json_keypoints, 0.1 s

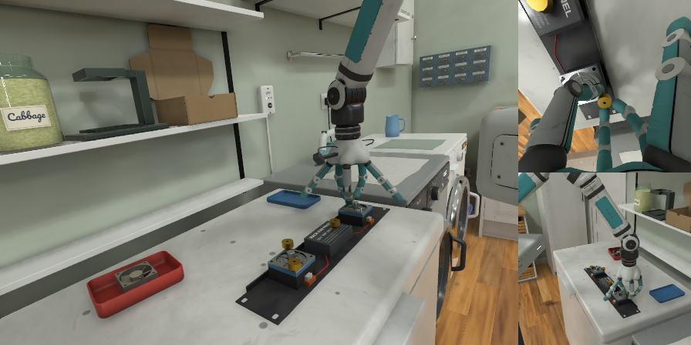R 580 76 54, 0 0 -100, 78 -62 0, 27, tips 0 -21 146, 110 -36 132, 12 17 146, -13 17 147, -110 -36 132. Base. Camera -27 470 313, 94 -25 -24, -29 -95 -11
{"arm": {"points": [579.5, 75.8, 173.5, 561.6, 90.3, 53.4, 598.1, 61.1, 53.6], "thumb": [0.0, -21.3, 146.3], "index": [110.3, -36.0, 131.5], "middle": [12.5, 17.1, 146.0], "ring": [-12.8, 17.4, 146.8], "little": [-109.5, -35.6, 132.2]}, "base": [0.0, 0.0, 0.000]}

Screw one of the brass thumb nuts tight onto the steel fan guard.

{"arm": {"points": [580.1, 75.7, 173.5, 557.3, 81.1, 53.5, 603.4, 70.3, 53.6], "thumb": [0.0, -21.0, 146.2], "index": [112.3, -36.1, 129.8], "middle": [12.1, 16.7, 146.1], "ring": [-12.9, 17.9, 146.5], "little": [-112.0, -36.0, 129.6]}}
